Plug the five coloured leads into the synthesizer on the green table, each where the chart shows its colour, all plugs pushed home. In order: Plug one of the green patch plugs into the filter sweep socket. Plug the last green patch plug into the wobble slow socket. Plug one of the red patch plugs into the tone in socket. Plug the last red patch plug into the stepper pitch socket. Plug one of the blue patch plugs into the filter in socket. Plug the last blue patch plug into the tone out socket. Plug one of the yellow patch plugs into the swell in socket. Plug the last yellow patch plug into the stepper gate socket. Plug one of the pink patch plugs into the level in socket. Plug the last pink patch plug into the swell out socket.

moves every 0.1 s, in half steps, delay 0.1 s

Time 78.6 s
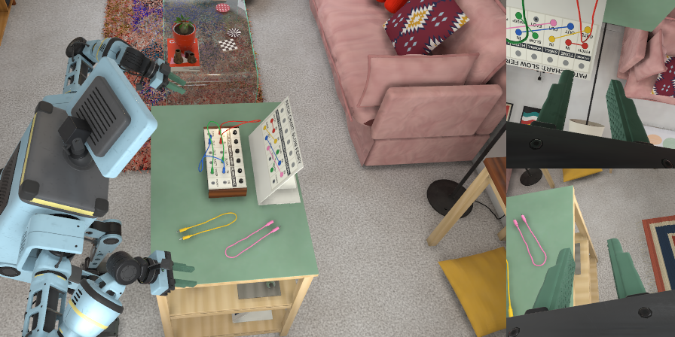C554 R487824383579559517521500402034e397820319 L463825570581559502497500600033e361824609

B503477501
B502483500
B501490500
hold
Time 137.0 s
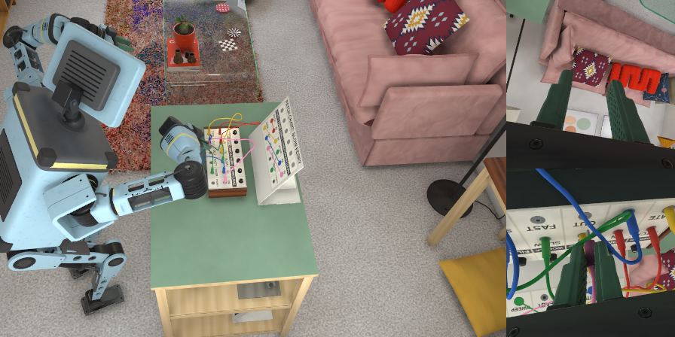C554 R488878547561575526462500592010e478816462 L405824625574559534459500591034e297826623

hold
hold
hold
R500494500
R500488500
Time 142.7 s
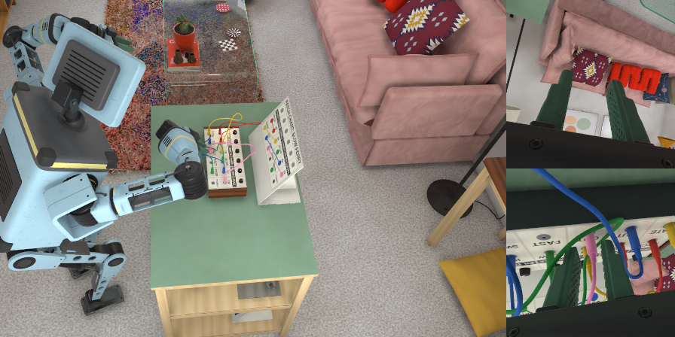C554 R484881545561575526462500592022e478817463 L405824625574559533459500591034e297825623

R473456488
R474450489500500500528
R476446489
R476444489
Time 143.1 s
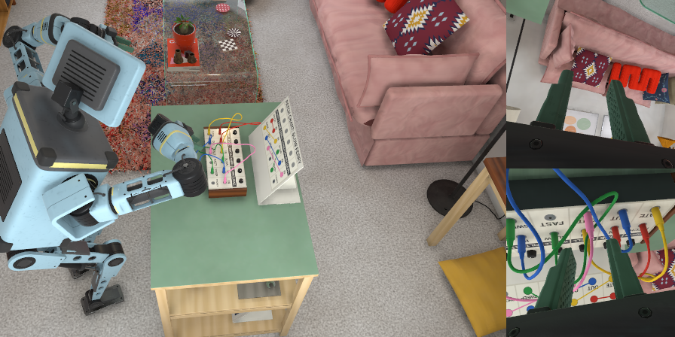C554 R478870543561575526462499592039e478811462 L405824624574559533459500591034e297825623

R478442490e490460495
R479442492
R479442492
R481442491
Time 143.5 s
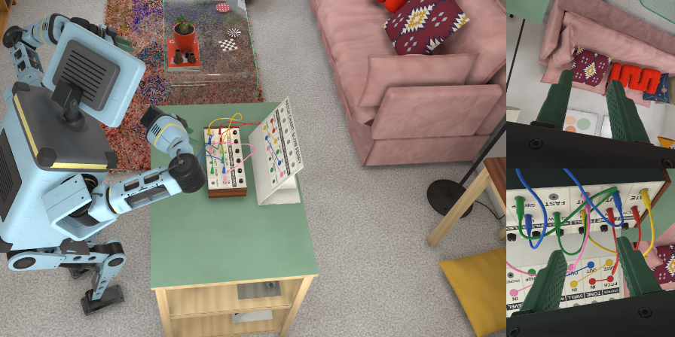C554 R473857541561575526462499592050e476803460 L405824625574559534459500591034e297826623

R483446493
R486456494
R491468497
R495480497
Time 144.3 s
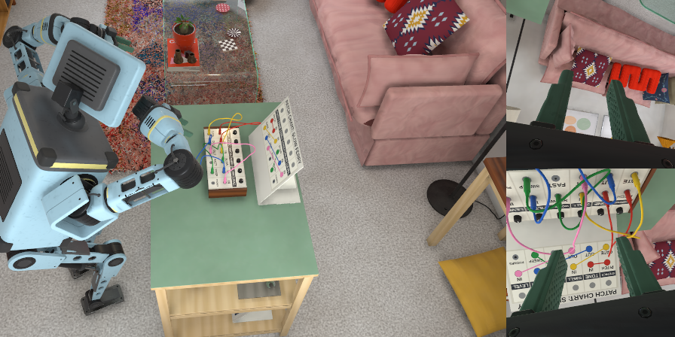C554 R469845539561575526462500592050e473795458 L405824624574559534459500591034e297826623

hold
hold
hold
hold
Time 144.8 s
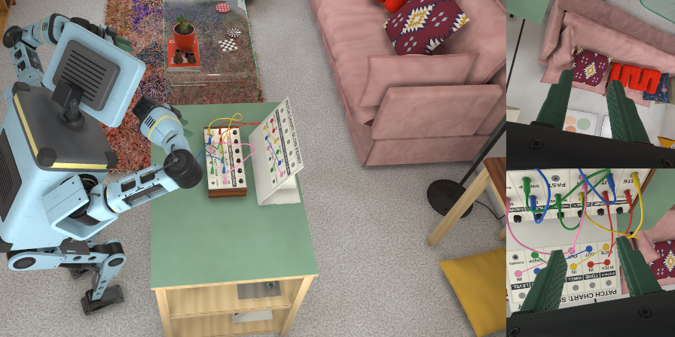C554 R469845539561575526462500592050e473795458 L405824625574559534459500591034e297826623

done
